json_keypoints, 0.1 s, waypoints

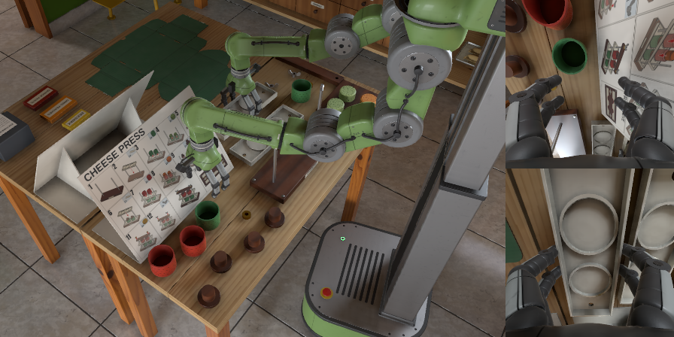R 577 -129 48, 0 0 -100, -95 33 0, 86, tips 18 -51 147, 18 51 147, -18 51 147, -18 -51 146. L 534 249 117, 0 -1 -100, 92 -39 0, 84, tips 18 50 146, 18 -50 147, -18 -50 147, -18 49 147. Base. Camera 112 1028 1203, 22 -61 -76, -94 -35 0
{"right": {"points": [576.9, -128.4, 168.3, 626.8, -146.1, 48.3, 526.8, -111.6, 48.2], "thumb": [18.4, -50.9, 146.9], "index": [18.4, 50.9, 146.8], "middle": [-18.4, 50.8, 146.8], "ring": [-18.4, -50.9, 146.4]}, "left": {"points": [534.2, 249.7, 237.2, 581.9, 228.8, 117.3, 486.5, 269.2, 117.1], "thumb": [18.4, 49.9, 146.5], "index": [18.4, -49.8, 146.8], "middle": [-18.4, -49.8, 146.8], "ring": [-18.4, 49.3, 146.8]}, "base": [0.0, 0.0, 0.000]}

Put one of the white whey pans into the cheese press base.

{"right": {"points": [562.6, -121.0, 193.8, 605.2, -136.6, 73.7, 518.8, -106.5, 74.0], "thumb": [18.4, -28.9, 144.9], "index": [18.4, 14.4, 141.6], "middle": [-18.4, 14.3, 141.6], "ring": [-18.4, -13.5, 140.5]}, "left": {"points": [532.7, 249.6, 237.9, 580.4, 228.9, 118.1, 485.4, 269.1, 117.7], "thumb": [18.4, 49.9, 146.4], "index": [18.4, -49.4, 146.8], "middle": [-18.4, -49.4, 146.8], "ring": [-18.4, 49.7, 146.8]}, "base": [0.1, -0.7, 0.000]}
